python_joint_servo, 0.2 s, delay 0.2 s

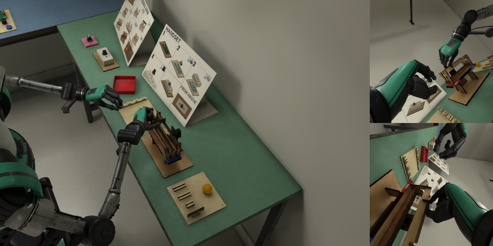R joints 41 22 -45 100 35 -44 -57, 587 29 168, 84 4 -54, 0 100 6, 7, tips 15 31 124, 15 63 126, 6 44 71, -10 41 64, -22 40 57. L joints 0 68 -23 115 30 17 27, 486 186 158, 64 -53 -56, -42 37 -83, 14, tips 15 -32 124, 24 -61 126, 7 -62 126, -10 -41 66, -21 -39 59. Torso joints 326. Base. Camera 183 -857 1266, 35 56 -75, 87 -49 4
right.servo_j([0.715, 0.380, -0.785, 1.752, 0.610, -0.774, -1.002])
right.gripper.move(0.007)
right.move_thumb(0.015, 0.031, 0.124)
right.move_index(0.015, 0.063, 0.126)
right.move_middle(0.006, 0.044, 0.071)
right.move_ring(-0.010, 0.041, 0.064)
right.move_little(-0.022, 0.040, 0.057)
left.servo_j([-0.002, 1.180, -0.399, 2.005, 0.530, 0.292, 0.464])
left.gripper.move(0.014)
left.move_thumb(0.015, -0.032, 0.124)
left.move_index(0.024, -0.061, 0.126)
left.move_middle(0.007, -0.062, 0.126)
left.move_ring(-0.010, -0.041, 0.066)
left.move_little(-0.021, -0.039, 0.059)
torso.move(0.326)
base.move(0.000, 0.000, 0.000)

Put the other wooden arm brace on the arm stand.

right.servo_j([0.671, 0.532, -0.699, 1.905, 0.739, -0.822, -1.022])
right.move_index(0.015, 0.062, 0.125)
right.move_middle(0.006, 0.044, 0.073)
right.move_ring(-0.010, 0.040, 0.065)
right.move_little(-0.022, 0.039, 0.059)
left.servo_j([-0.002, 1.180, -0.398, 2.006, 0.530, 0.290, 0.464])
left.move_ring(-0.010, -0.041, 0.065)
